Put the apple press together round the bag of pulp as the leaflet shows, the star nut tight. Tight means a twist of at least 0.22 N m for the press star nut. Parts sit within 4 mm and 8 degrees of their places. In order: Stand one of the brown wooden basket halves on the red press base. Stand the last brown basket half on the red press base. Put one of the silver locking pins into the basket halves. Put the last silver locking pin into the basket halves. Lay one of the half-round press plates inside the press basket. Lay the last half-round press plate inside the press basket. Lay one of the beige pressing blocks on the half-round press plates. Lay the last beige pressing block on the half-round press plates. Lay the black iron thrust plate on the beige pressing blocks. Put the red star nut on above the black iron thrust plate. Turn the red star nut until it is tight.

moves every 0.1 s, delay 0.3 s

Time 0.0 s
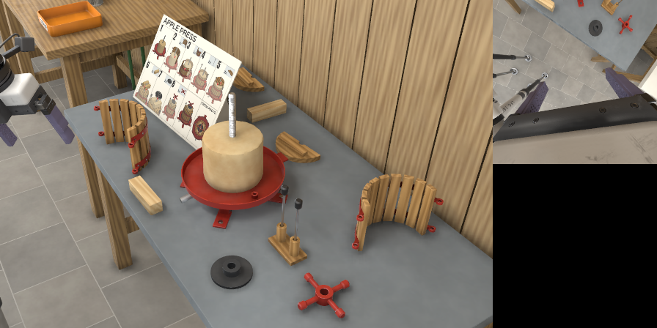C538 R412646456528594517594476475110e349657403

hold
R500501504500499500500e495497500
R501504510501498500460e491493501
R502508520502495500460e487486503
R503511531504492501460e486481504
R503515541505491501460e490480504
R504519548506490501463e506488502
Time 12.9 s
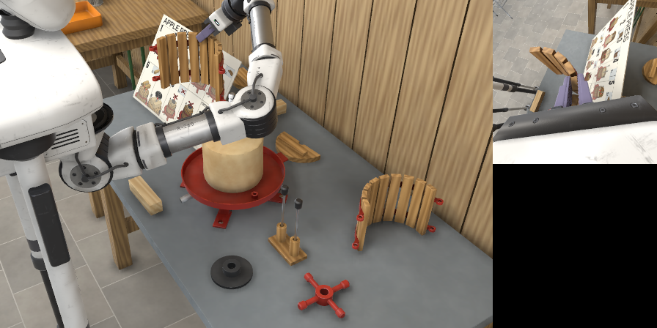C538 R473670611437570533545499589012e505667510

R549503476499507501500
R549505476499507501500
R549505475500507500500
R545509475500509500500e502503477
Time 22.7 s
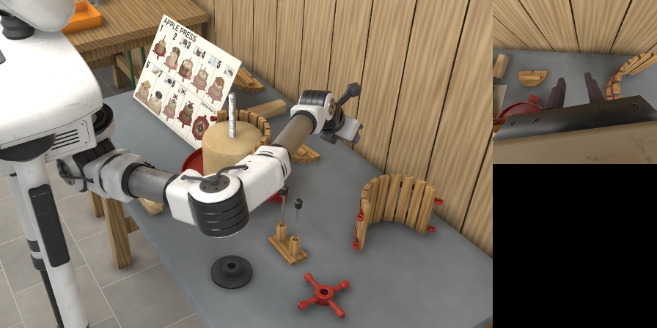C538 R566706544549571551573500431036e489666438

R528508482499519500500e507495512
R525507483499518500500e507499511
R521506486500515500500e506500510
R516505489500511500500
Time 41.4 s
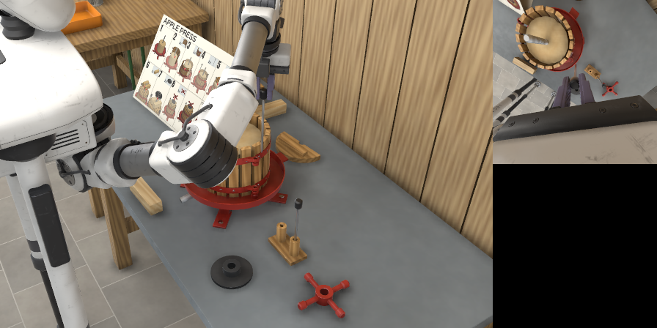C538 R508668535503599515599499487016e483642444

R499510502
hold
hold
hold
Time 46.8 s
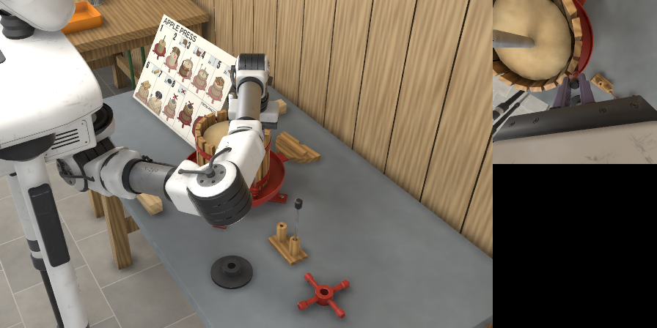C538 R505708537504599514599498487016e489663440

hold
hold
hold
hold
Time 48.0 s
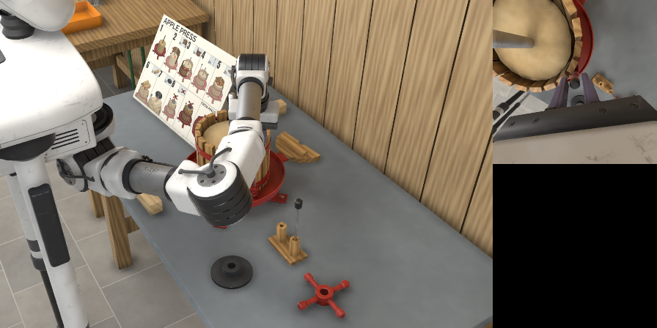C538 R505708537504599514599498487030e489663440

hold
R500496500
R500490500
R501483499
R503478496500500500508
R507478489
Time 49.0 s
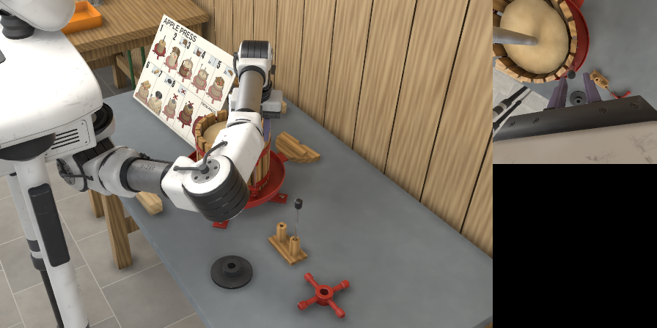C538 R508698533504599514599498487037e487659438

R528513454
R528513455501500500500
R526511458501501500500
R521509465
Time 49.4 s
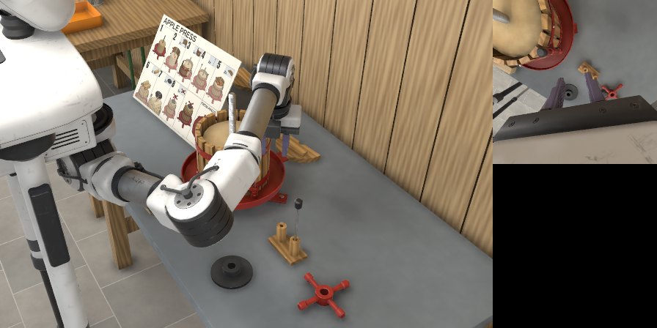C538 R519701515503599516599499487037e479667427

R516507473500500500500
R509504485
R504502494500500500500
hold
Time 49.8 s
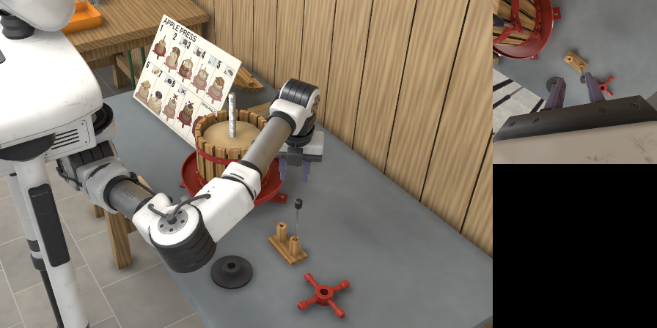C538 R527704501502598517599500486037e474671422

R500500500
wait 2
R500504500
R500509499
R501517498
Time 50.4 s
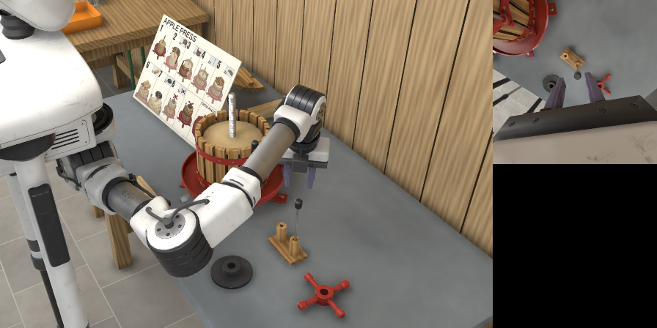C538 R529705499502598517599500486037e473672420

R501522497
R501524498500500499500
R500524499
R500520500
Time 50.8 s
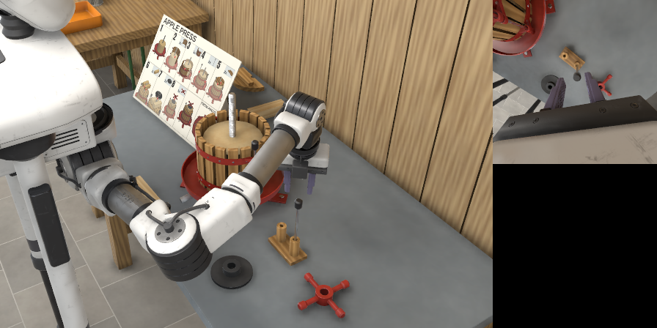C538 R529711498502598517599500486037e473676419

R500514500
R500507499
hold
R500500500
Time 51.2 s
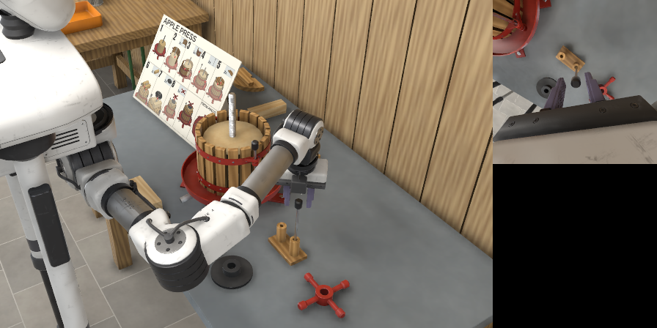C538 R529719498503598517599499486037e472679418

hold
R500500500500500500462
hold
hold
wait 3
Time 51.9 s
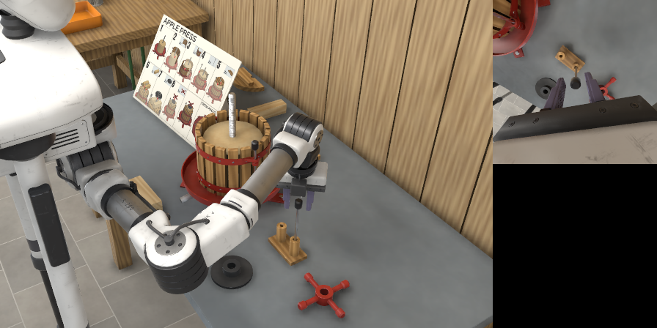C538 R529720497503598517599499486036e472680418

hold
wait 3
R500495500
R500488500
R501478500
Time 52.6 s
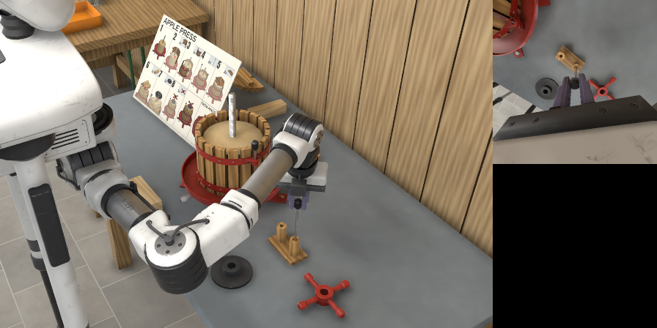C538 R529720497503598517599499486016e472680418

R500470500
R499462501
R496458503
R490457508
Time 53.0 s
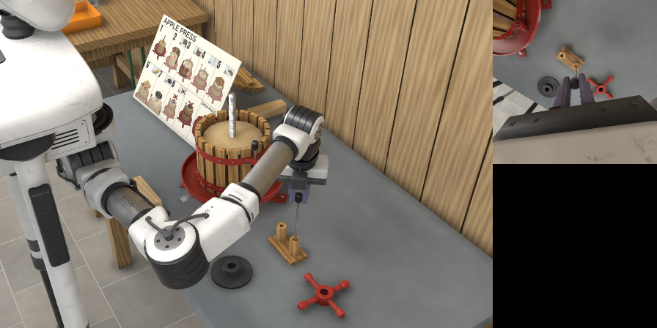C538 R529714497503598517599499486016e472678419

R483458514
R476460519499501500500
R471462523
R468463526
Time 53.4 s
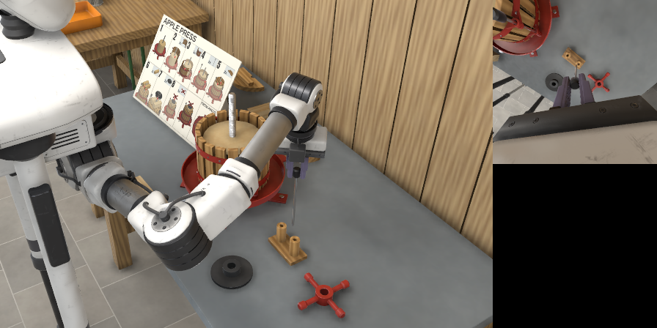C538 R525694501503598517599499486016e473666421

R467462526
R467463526
R468464527
R468468530
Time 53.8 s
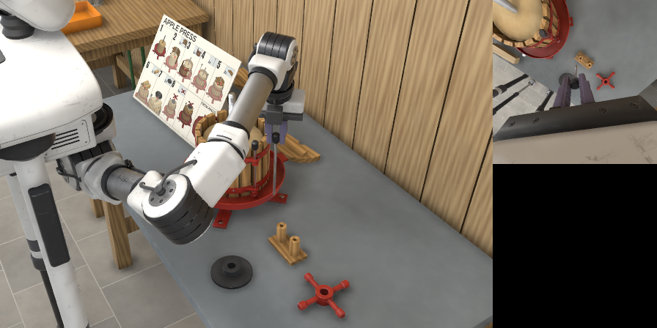C538 R512679511504599516599499485016e473655426

R469472534500500501500e513481525
R470479539e521487531
R472486543
R473491547e520485538
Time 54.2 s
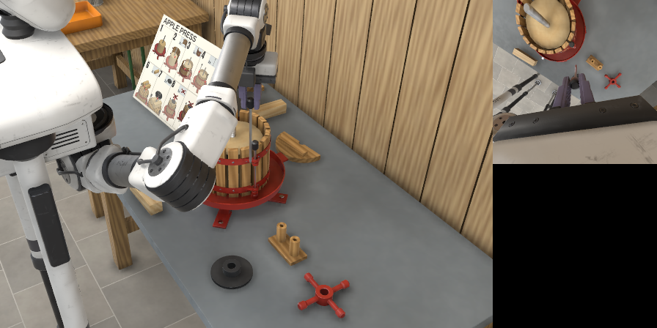C538 R498665523503599516599499485016e476644434

R475494549499500500500e523488544
R479498551e526494550
R483502553e525498553
R486504554e526505557
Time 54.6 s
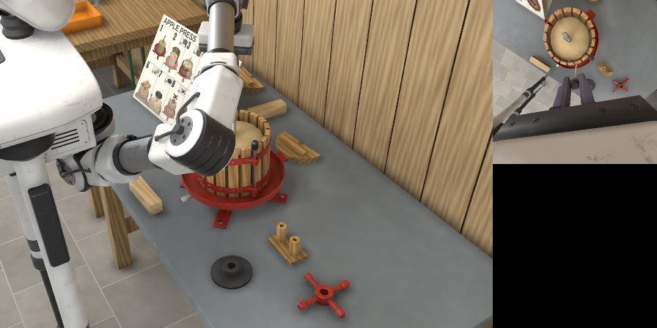C538 R487661542503599515599499486016e484639450

R488505555e520503557
R489508553500500500500e518508557
R491511548e512507550
R493516538
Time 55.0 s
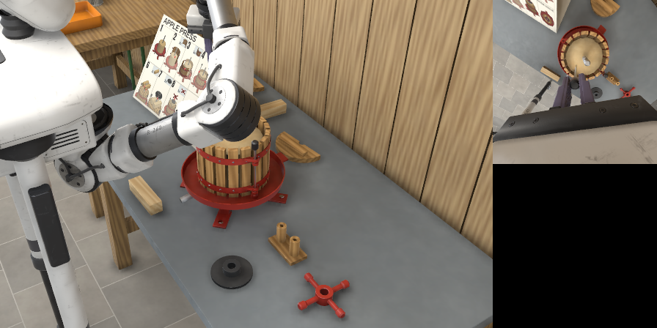C538 R480662565503599515599499486016e494639473

R495519527
R497519515
R499518507
R500511502
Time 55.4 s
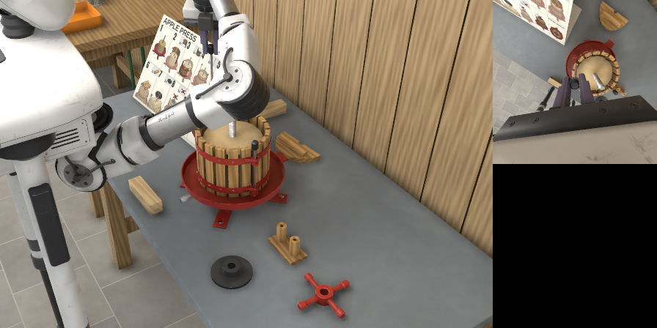C538 R477668581503599514599499485016e497641490

hold
hold
hold
hold
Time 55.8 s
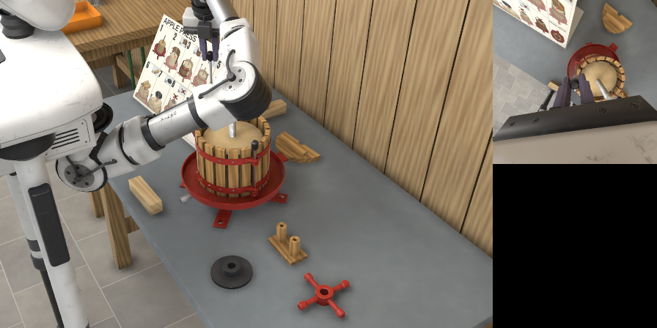C538 R476672583503599515599499485016e498642491

R500501499
R500503500
R500504500500499500500
R500505500
R500505500
R500505500
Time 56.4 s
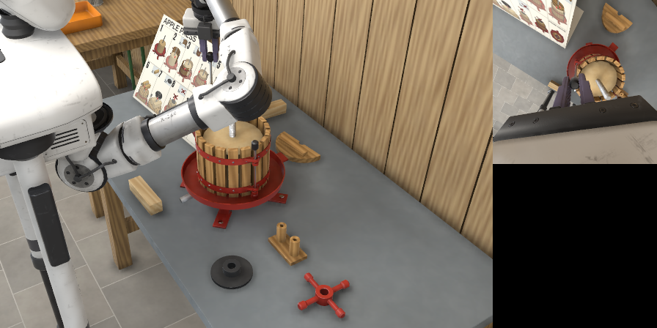C538 R477673583503599515599499486016e499643491

R500505500
R500505500
R500505500500500499500
R500505500
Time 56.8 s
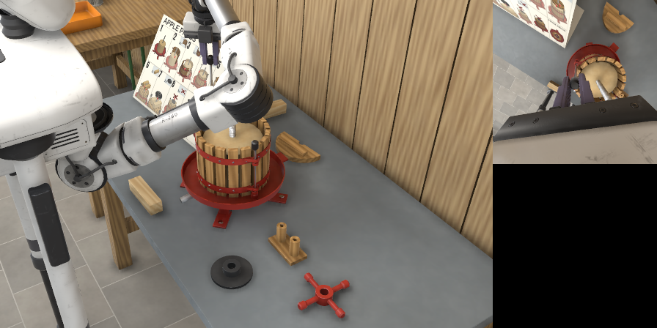C538 R477676583503599515599499486016e499644490

R500506500
R500506500
R500505500
R500505500
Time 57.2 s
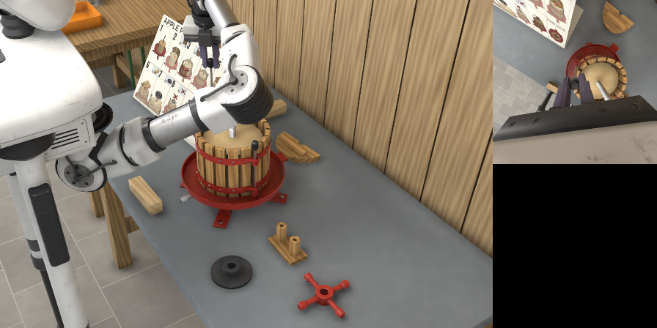C538 R477678583504599515599498486016e499644490

R500506499
R500506500
R500505500
R500504500
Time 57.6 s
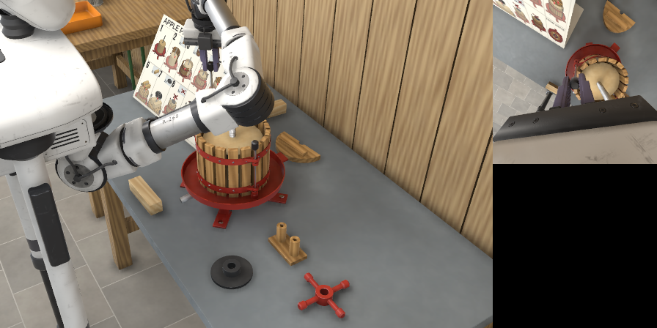C538 R477680583504599515599498486016e500645490

R500503500
hold
hold
hold
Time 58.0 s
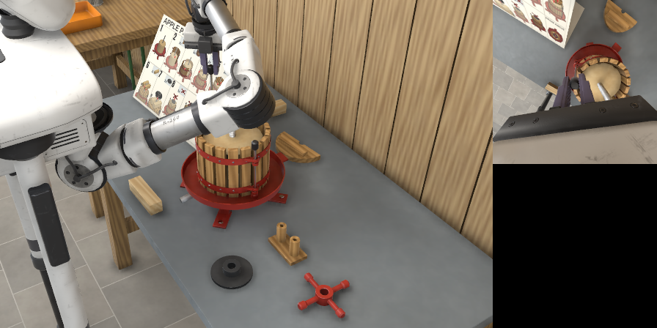C538 R477682583503599515599499486016e500646490

R500506499
R500514499
R500524499
R500531499
R500532499
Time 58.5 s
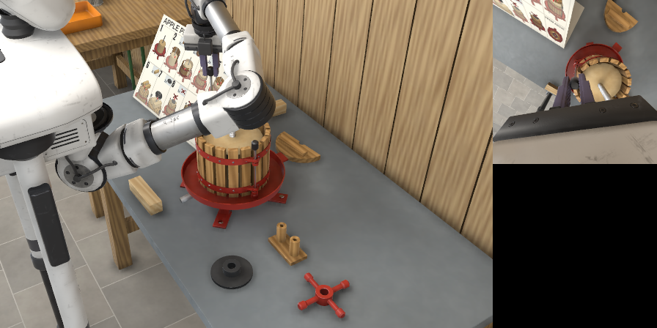C538 R476685583503599515599499486016e501647489

R500530499499499500500
R500524500
R500518500
R500513499
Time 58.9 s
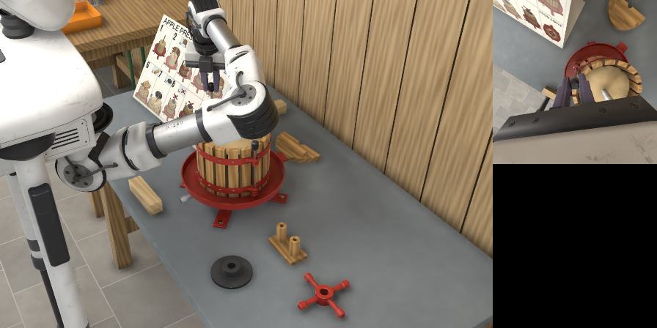C538 R477698582504599515599499487016e503653488

R500510499
R500506499
hold
hold
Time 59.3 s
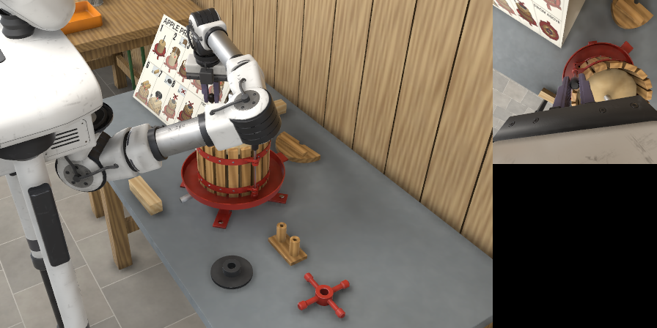C538 R477704583503599515599498487016e504655488

hold
R500501500
R500502500
R500504499
R500505499
R500505499499501499500
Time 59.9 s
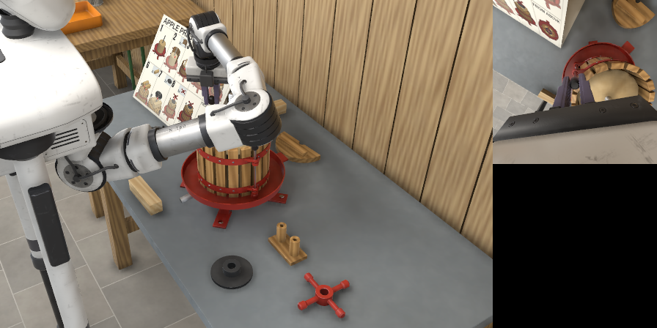C538 R477705583503599515599499487016e504656488

R499505500
R499505500
R500505500
R500505499
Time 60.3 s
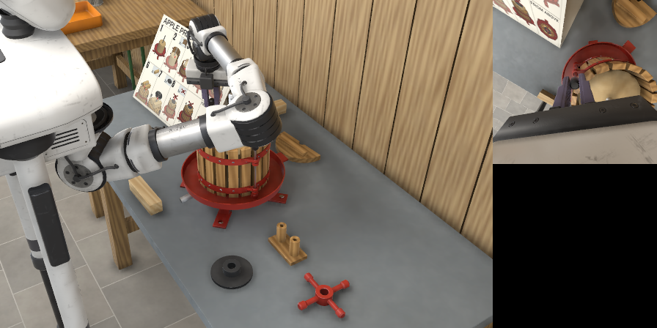C538 R477707582504599515599498486016e504656489

R500505499
hold
R500500500500500500500
hold
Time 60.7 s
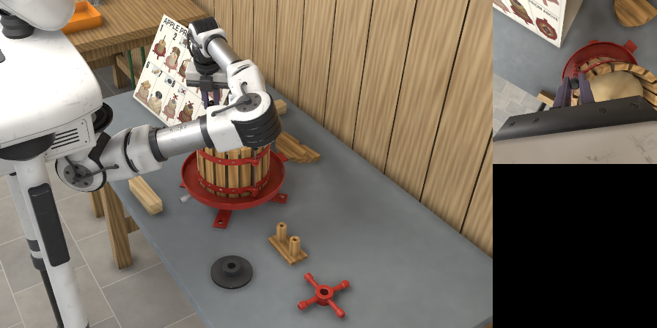C538 R476708582504599515599498486016e504657489

hold
hold
hold
hold
R500500500500500500515
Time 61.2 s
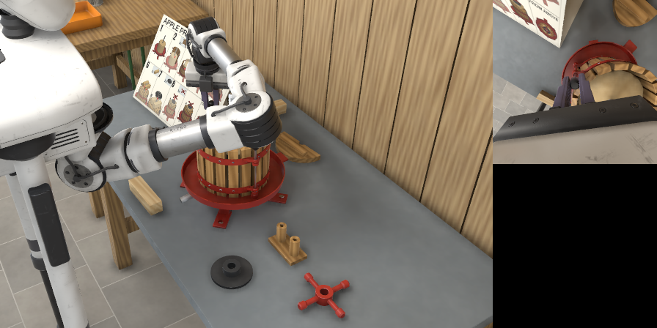C538 R476708582504599515599498486016e504657488

R501500500500500501513
hold
hold
hold
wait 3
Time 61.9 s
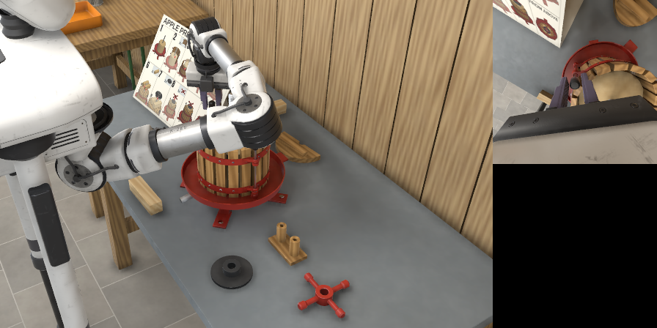C538 R477708582503599515599499486031e504657488

hold
hold
R500496500
R500491500
R501483500
